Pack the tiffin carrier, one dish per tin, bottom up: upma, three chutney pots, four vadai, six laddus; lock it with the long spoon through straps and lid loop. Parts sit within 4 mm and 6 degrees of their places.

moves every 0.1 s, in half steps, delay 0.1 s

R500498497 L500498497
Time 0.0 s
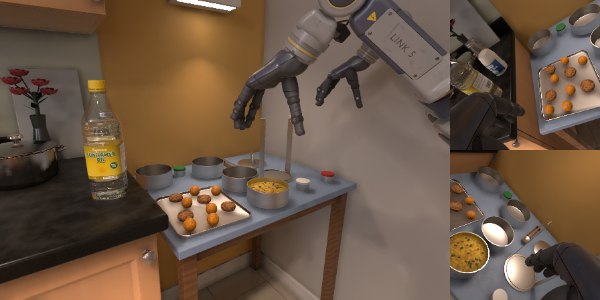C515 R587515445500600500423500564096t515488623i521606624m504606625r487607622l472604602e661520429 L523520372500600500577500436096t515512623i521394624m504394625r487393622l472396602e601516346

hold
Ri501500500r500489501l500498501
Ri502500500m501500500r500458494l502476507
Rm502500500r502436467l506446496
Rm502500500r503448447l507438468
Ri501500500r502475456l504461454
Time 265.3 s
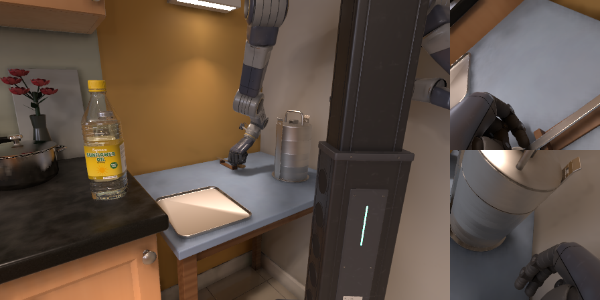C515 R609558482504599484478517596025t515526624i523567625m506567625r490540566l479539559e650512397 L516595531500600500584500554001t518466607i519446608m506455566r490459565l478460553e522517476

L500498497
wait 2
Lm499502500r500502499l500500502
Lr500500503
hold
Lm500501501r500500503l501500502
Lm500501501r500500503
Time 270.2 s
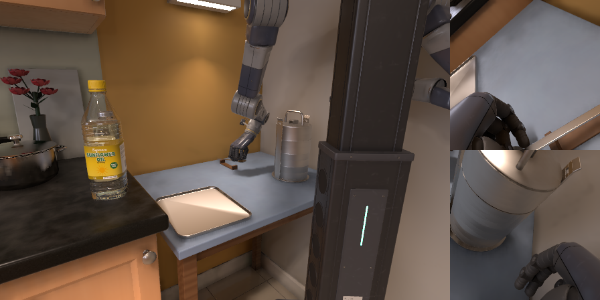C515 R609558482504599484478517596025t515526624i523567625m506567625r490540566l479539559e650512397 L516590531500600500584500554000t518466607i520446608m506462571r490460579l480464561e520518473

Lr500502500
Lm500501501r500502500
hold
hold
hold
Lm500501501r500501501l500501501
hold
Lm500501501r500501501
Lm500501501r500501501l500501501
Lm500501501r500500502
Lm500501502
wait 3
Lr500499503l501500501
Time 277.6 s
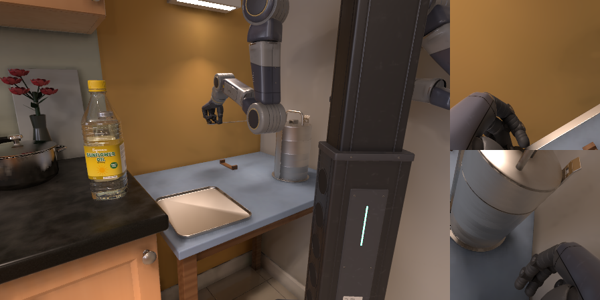C515 R609558482504599484478517596025t515526624i523567625m506567625r490540566l479539559e650513397 L490545536505598519550514415000t518466607i519446608m506466576r489448603l482468568e531526436

L484482504504526499500
L490488501501518499500
L497492500501510499500
hold
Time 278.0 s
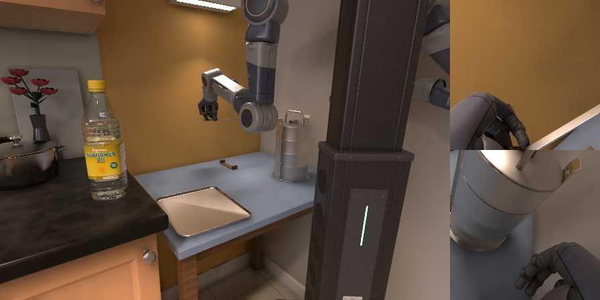C515 R609558482504599484478517596025t515526624i523567625m506567625r490540566l479539559e650513397 L487542537510598520534515407000t518466607i519446608m506466576r489448603l482468568e526526440

hold
hold
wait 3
L501500496
hold
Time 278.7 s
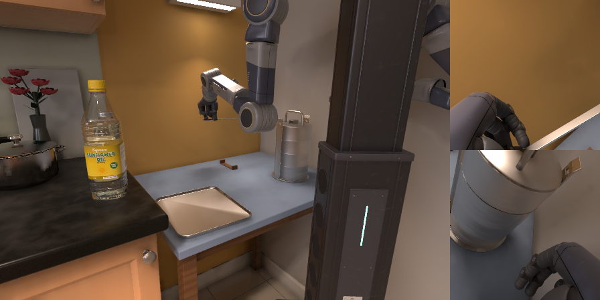C515 R609558482504599484478517596025t515526624i523567625m506567625r490540566l479539559e650513397 L488542537510597520534516407000t518466607i519446608m506466576r489448603l482468568e526526440

hold
hold
B497498501
B489493505
B478486511
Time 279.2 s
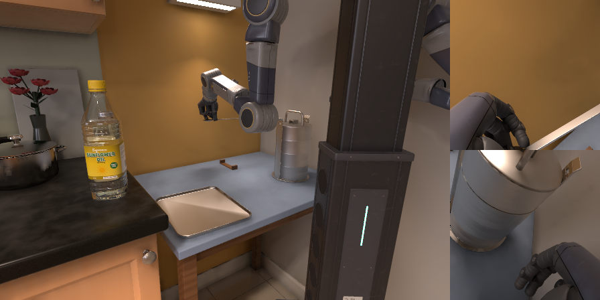C515 R609558482504599484478517596025t515526624i523567625m506567625r490540566l479539559e650513397 L488543537510597520534516407000t518466607i519446608m506466576r489448603l482468568e526526440

R504498490 B468480516
L507490487 B459474520
B452469523
B449467525
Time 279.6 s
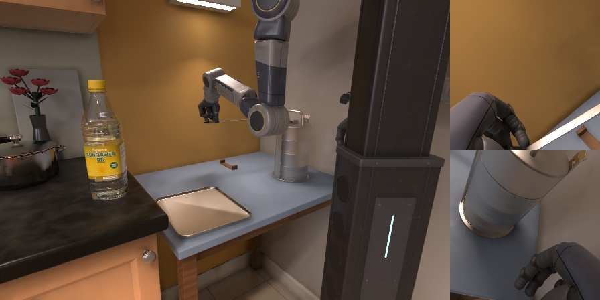C515 R614558470505599484474517595025t515526624i523567625m506567625r490540566l479539559e659512386 L490542519509597521538516409000t518466607i519446608m506466576r489448603l482468568e534526424

B449467525
B451469524
B456472522
B464477518
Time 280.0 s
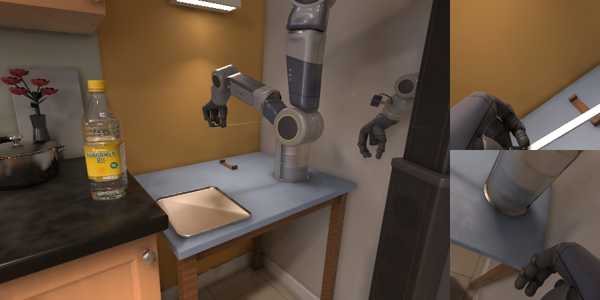C515 R624558449506599485467517593025t515526624i523567625m506567625r490540566l479539559e675513370 L497542489508597522545516412000t518466607i519446608m506466576r489448603l482468568e547526398

B473483514
B484490508
hold
hold
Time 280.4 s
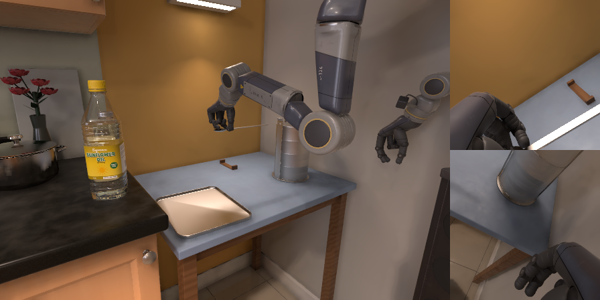C515 R631558437507599485463516591025t515526624i523567625m506567625r490540566l479539559e684512361 L502541471506597522549516414000t518466607i519446608m506466576r489448603l482468568e555526383

hold
hold
hold
hold
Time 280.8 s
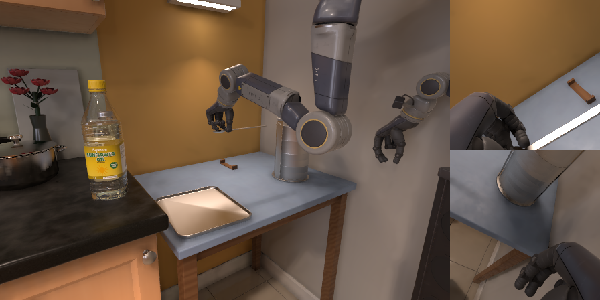C515 R630558439507599484463517591025t515526624i523567625m506567625r490540566l479539559e684513361 L501543474507597521549515414000t518466607i519446608m506466576r489448603l482468568e555526384

hold
hold
hold
hold
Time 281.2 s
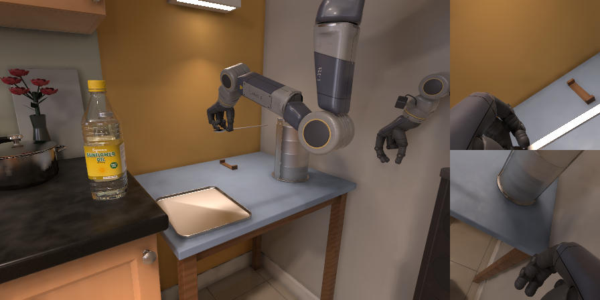C515 R630558438507599485463517591025t515526624i523567625m506567625r490540566l479539559e684513361 L501542472507597522549516414000t518466607i519446608m506466576r489448603l482468568e555526384

R483500508506502506500 L507498502
R464500518512506513500 L514498503
R449500527519510517500 L517498506
R439502534524512522500 L515498507
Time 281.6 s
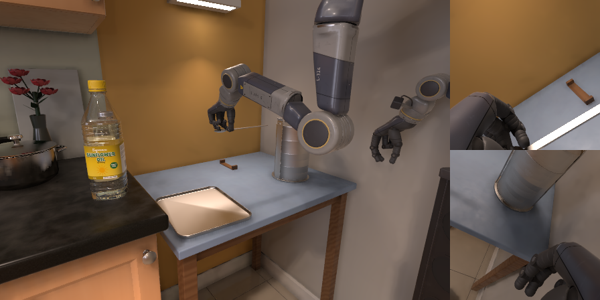C515 R626558441502599489464511593025t515526624i523567625m506567625r490540566l479539559e683513362 L502542473507597522549516414000t518466607i519446608m506466576r489448603l482468568e555526383

R431504538525512523500 L515498507
R431504538525512523500 L515498507
R431504538524512524500 L514498506
R431504536524512524500 L514498506
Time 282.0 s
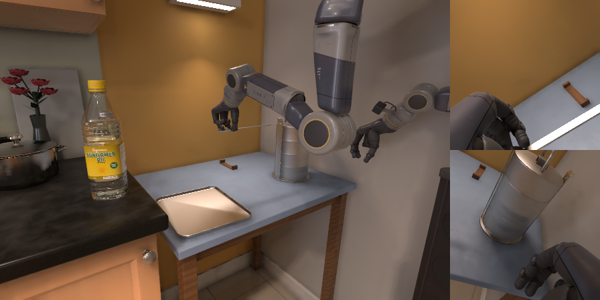C515 R611559450486599507473489596025t515526624i523567625m506567625r490540566l479539559e680516365 L506542475507597522549516414000t518466607i519446608m506466576r489448603l482468568e556526383

R431504536525512523500
R430504537525512523500 L504498499
R431504538525512526500
R431504538525512526500
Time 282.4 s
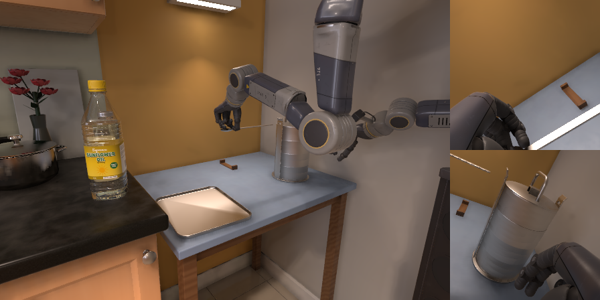C515 R595560460471592527485468594025t515526624i523567625m506567625r490540566l479539559e674519370 L507542476507597522549516414000t518466607i519446608m506466576r489448603l482468568e556526383

R430506537524512524500
R433506537525514523500
R433504537525514523500
R436502534522512523500
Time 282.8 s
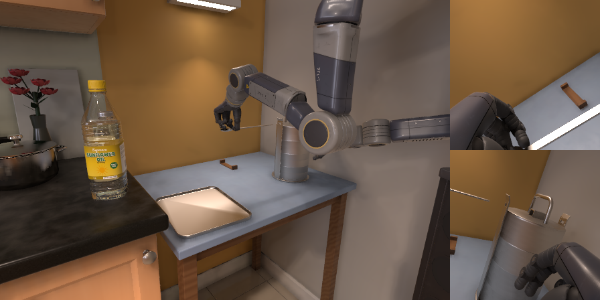C515 R579561469459579546500450587025t515526624i523567625m506567625r490540566l479539559e668524385 L507542476507597522549516414000t518466607i519446608m506466576r489448603l482468568e556526383

R451502527518508519500
R467502518512506513500
R484500507
R497498500500500503500
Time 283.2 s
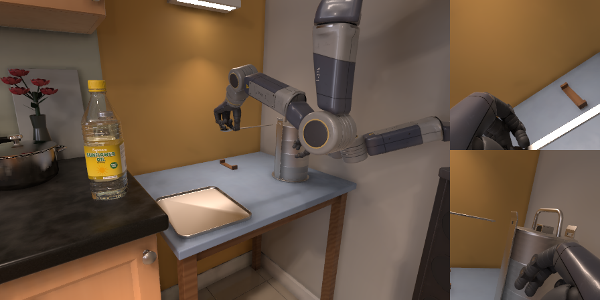C515 R567561476453566559513439578025t515526624i523567625m506567625r490540566l479539559e662525408 L507542477507597522549516414000t518466607i519446608m506466576r489448603l482468568e556526383

hold
hold
hold
hold
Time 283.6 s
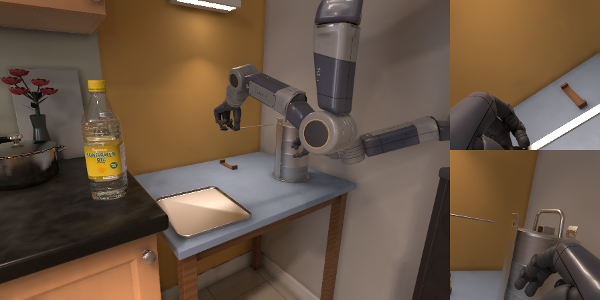C515 R567561476452565559514439578025t515526624i523567625m506567625r490540566l479539559e661525409 L507542476507597522549516414000t518466607i519446608m506466576r489448603l482468568e556526383

L514496503504500501500
L527494508506500503500
L530494510
R503498497 L525494509504502501500
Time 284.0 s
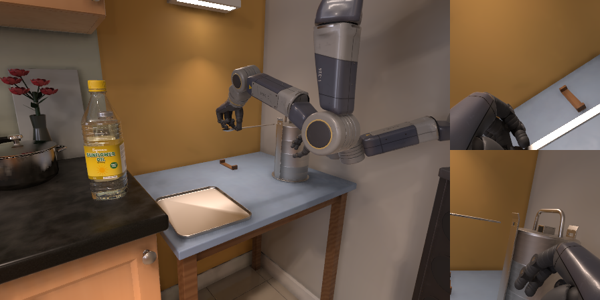C515 R567561476453565559514439578025t515526624i523567625m506567625r490540566l479539559e661525409 L510542477506597524549518415000t518466607i519446608m506466576r489448603l482468568e558526382

L515496505
hold
hold
hold
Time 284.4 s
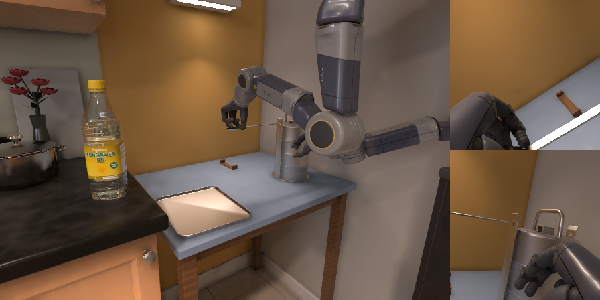C515 R567561476453565559514439578025t515526624i523567625m506567625r490540566l479539559e661525409 L513541479505597525548520414000t518466607i519446608m506466576r489448603l482468568e559526381

L504498499499498501500
L508496500500498503500
L510496502
L511498503
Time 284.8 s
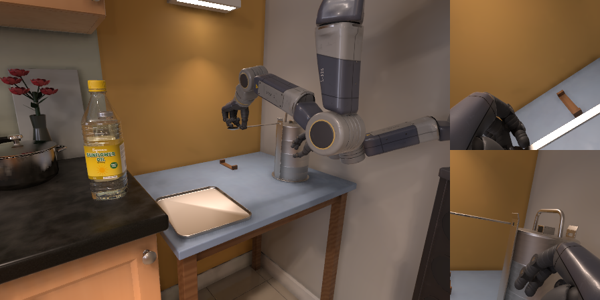C515 R567561476453565559514439578025t515526624i523567625m506567625r490540566l479539559e661525409 L514541479504597525548520415000t518466607i519446608m506466576r489448603l482468568e559526381

L511500503
L511500503
L513498504
L514498506
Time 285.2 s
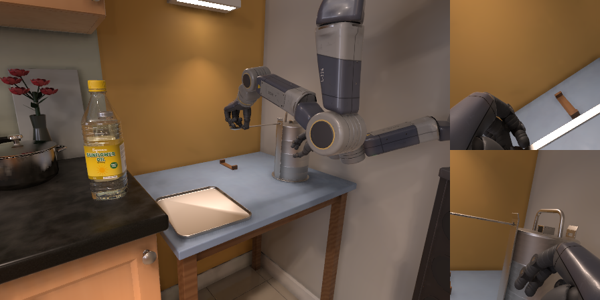C515 R567561476453565559514439578025t515526624i523567625m506567625r490540566l479539559e661525409 L516541480504597525548520415000t518466607i519446608m506466576r489448603l482468568e559526381

hold
hold
hold
L517498506
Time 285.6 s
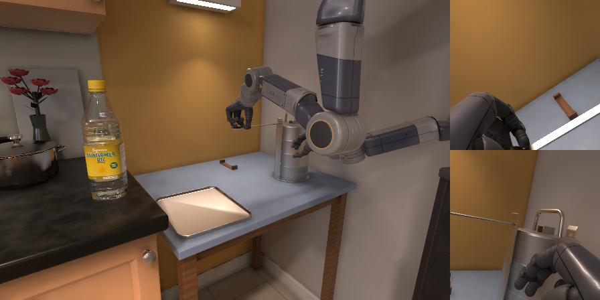C515 R567561476453565559514439578025t515526624i523567625m506567625r490540566l479539559e661525409 L517541481504597525548520415000t518466607i519446608m506466576r489448603l482468568e559526381

L532498516
L541498522
L541498522
L539498521
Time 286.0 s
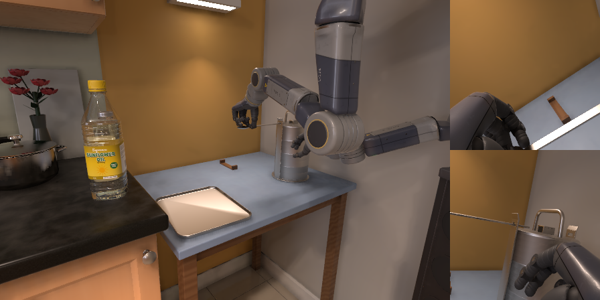C515 R567561476453565559514439578025t515526624i523567625m506567625r490540566l479539559e661525409 L524541485504597525548520415000t518466607i519446608m506466576r489448603l482468568e558526381

L538498519
L539498521501500501500
L539498521
L539498521
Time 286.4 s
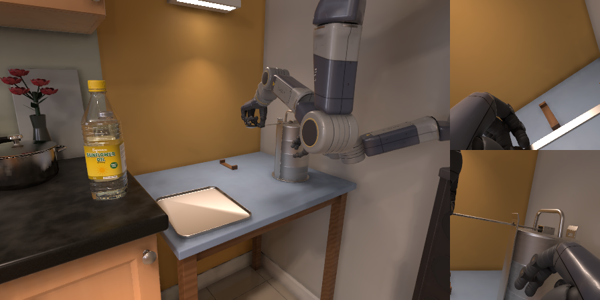C515 R567561476453565559514439578025t515526624i523567625m506567625r490540566l479539559e661525409 L532541490503597526548521415000t518466607i519446608m506466576r489448603l482468568e556526382

L539498521
L539496521
L539496521
L536498518
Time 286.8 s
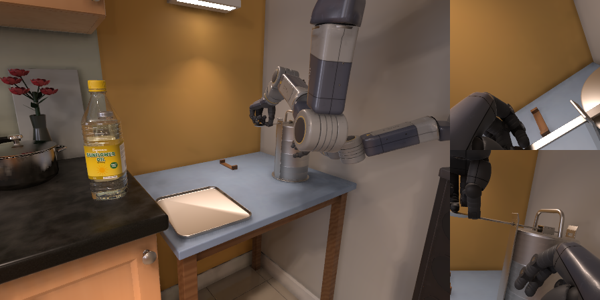C515 R567561476453565559514439578025t515526624i523567625m506567625r490540566l479539559e661525409 L540541495503597526548521415000t518466607i519446608m506466576r489448603l482468568e552526385

L531498515
L518498507
hold
hold
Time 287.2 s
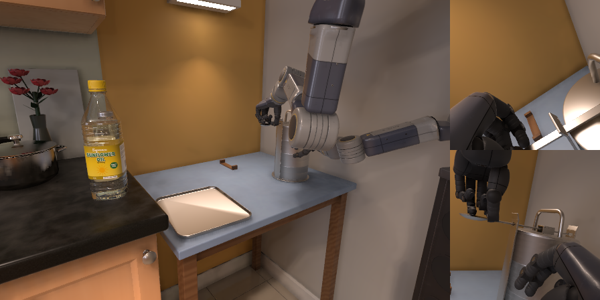C515 R567561476453565559514439578025t515526624i523567625m506567625r490540566l479539559e661525409 L545541498503597526548521415000t518466607i519446608m506466576r489448603l482468568e550525389

L506498500497500497500
L508498503493500496500
L511498506494500497500
L514498506
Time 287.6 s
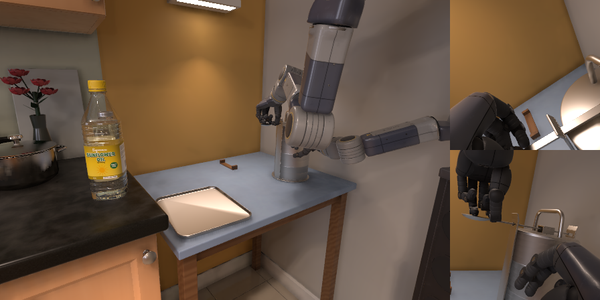C515 R567561476453565559514439578025t515526624i523567625m506567625r490540566l479539559e661525409 L546541499505597523549517415000t518466607i519446608m506466576r489448603l482468568e548525391

L517498506
L515498505
L511498503
hold
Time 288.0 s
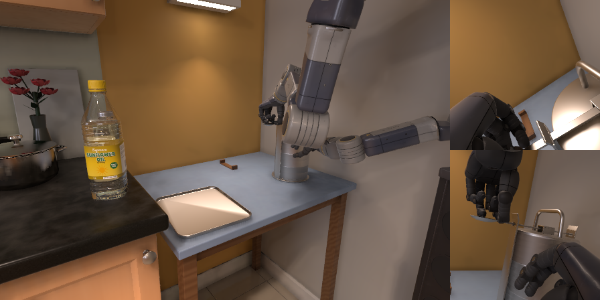C515 R567561476453565559514439578025t515526624i523567625m506567625r490540566l479539559e661525409 L549541500505597522549517414000t518466607i519446608m506466576r489448603l482468568e547525393

hold
hold
L506500500499498499500
L511502503497498500500e486496514
L513500504
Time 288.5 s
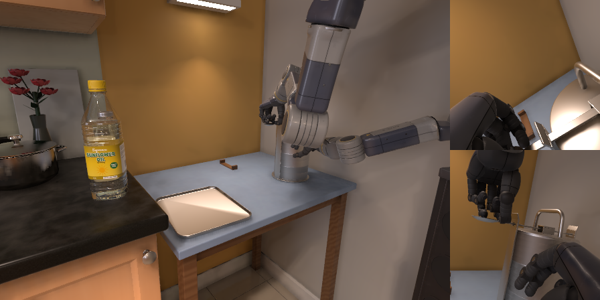C515 R567561476453565559514439578025t515526624i523567625m506567625r490540566l479539559e661525409 L550541501506597522549516415000t518466607i519446608m506466576r489448603l482468568e546524394

L510498504
L507498502
hold
hold
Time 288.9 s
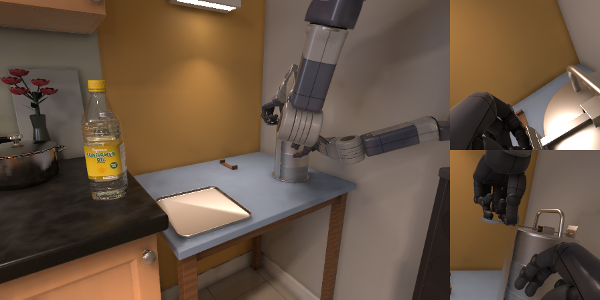C515 R567561476453565559514439578025t515526624i523567625m506567625r490540566l479539559e661525409 L552541502505598521550516415000t518466607i519446608m506466576r489448603l482468568e544524396

Lt500499499i500502499r500498501
Lt499500500i500501500r500499500
Lt500502500i500498500r500501500
Lt500503500i500497500r500501500
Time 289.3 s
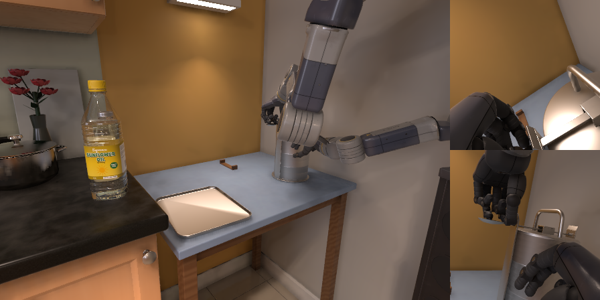C515 R567561476453565559514439578025t515526624i523567625m506567625r490540566l479539559e661525409 L552541502505598521550516415000t518467607i519446609m506466576r489447603l482468568e544524396

Lt501504500i500494500r500503498l500500499
Lt499509501i498487500m500496500r500510484l499497496
Lt499505500i498489499m501493499r501512474l498496495
Lr501510474l498495495
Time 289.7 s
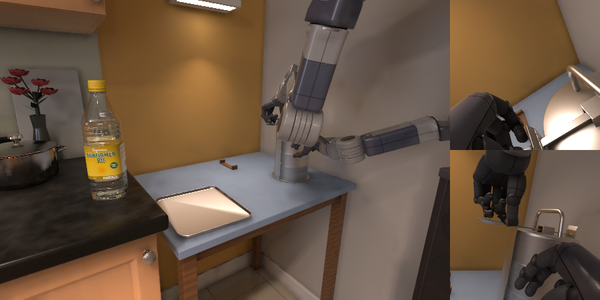C515 R567561476453565559514439578025t515526624i523567625m506567625r490540566l479539559e661525409 L552541502505598521550516415009t518474607i519436609m506463575r489454594l482466566e544524396

Lm500496500r501502483l498498498
Lt500499499m500497500r500499491l498497497
Lr500500494
Lr500501495
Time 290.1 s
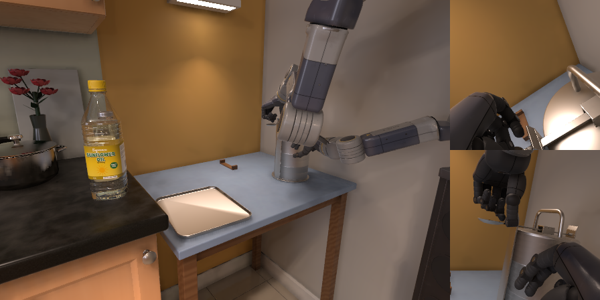C515 R567561476453565559514439578025t515526624i523567625m506567625r490540566l479539559e661525409 L552541502505598521550516415014t517474607i517432608m506457575r490459571l479462561e544524396

hold
hold
R515506478500508500500 L499484496
R528514459500516500500 L494468494
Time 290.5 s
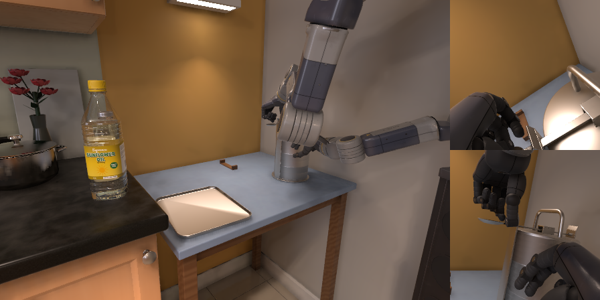C515 R567561476453565560515439578025t515526624i523567625m506567625r490540566l479539559e661525409 L552541502505598521550516415015t518474606i517432608m506457575r490460567l478461560e544524396

R533516448500518500500 L490460490
R536518446500520500500 L483460486
R539518446500522500500 L465456475
R536518448501520499500 L445456466
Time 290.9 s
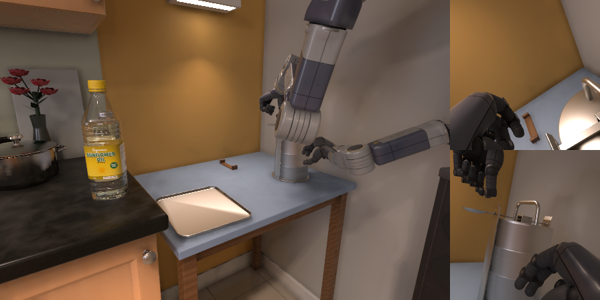C515 R575565465462565566526439575025t515526624i523567625m506567625r490540566l479539559e661525406 L548533499505598521550516415015t518474606i517432608m506457575r490460567l478461560e543523398

R531516454500518500500 L436460459
R525512462500514500500 L432466455
R516506479500508500500 L429472455
R507502493500504500500 L433474459
